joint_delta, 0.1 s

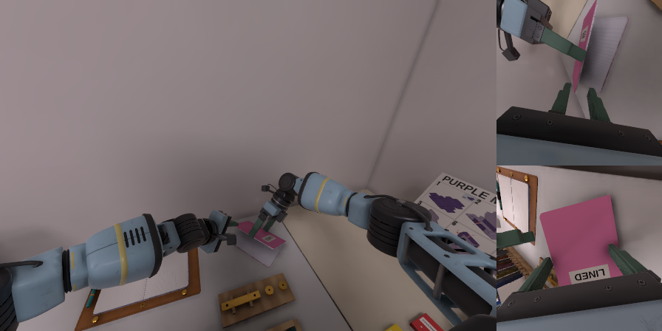R joints 93 31 -86 50 118 -73 -22, 606 -213 57, -8 57 -82, 49 -69 -53, 105. L joints 100 10 -103 75 61 -26 -61, 604 -108 99, 44 -62 -65, -38 52 -76, 32. Torso joints 454. Base. Camera 169 -27 596, 83 -27 -49, -31 -95 0

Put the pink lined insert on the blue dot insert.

R484445534345553414416498 L492445504442509497492500
